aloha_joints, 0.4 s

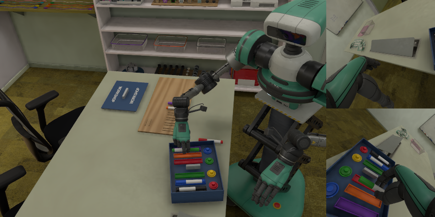R joints 42 30 -28 94 56 -77 -21, 554 -136 122, 0 0 -100, 64 77 0, 11, tips 15 33 125, 24 59 126, 7 59 126, -10 42 56, -22 42 51. L joints 71 68 -56 109 61 -72 39, 552 294 246, 1 0 -100, -100 0 -1, 96, tips 15 12 123, 21 -106 124, 4 -106 125, -13 -107 122, -28 -104 102. Torso joints 249. Base. Camera 1216 642 1196, -45 -63 -63, -78 62 -6
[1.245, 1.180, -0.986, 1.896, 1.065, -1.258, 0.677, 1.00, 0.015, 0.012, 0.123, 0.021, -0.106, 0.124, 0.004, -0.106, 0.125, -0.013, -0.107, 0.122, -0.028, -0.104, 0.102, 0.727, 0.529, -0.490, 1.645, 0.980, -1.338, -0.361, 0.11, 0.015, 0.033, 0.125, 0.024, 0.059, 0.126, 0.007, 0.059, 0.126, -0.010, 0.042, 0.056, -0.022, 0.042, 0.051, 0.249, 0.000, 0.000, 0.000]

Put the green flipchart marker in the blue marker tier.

[1.245, 1.181, -0.986, 1.897, 1.066, -1.257, 0.678, 1.00, 0.015, 0.012, 0.123, 0.021, -0.106, 0.124, 0.004, -0.106, 0.125, -0.013, -0.107, 0.122, -0.028, -0.104, 0.102, 0.905, 0.298, -0.613, 1.341, 0.897, -1.266, -0.405, 0.00, 0.017, 0.050, 0.119, 0.023, 0.053, 0.123, 0.006, 0.052, 0.122, -0.011, 0.042, 0.056, -0.021, 0.041, 0.051, 0.249, 0.000, 0.000, 0.000]
